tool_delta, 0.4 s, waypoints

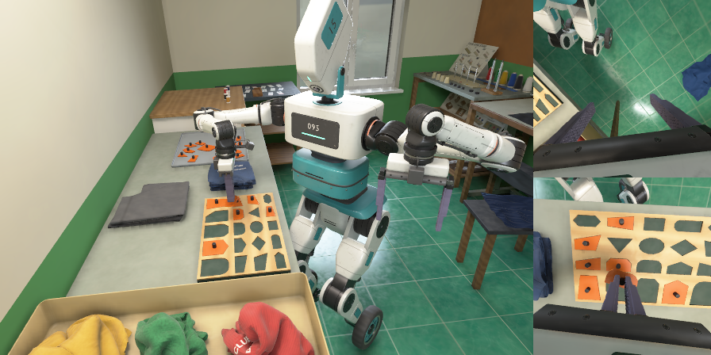R -159 649 1109, 0 100 1, 1 1 -100, 13. L 332 514 735, 0 100 0, 92 0 -40, 128. Base. Camera 1529, -2 46 89, 100 4 0

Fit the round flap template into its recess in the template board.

R524571537498500472494 L500500500500500500500 B500500500
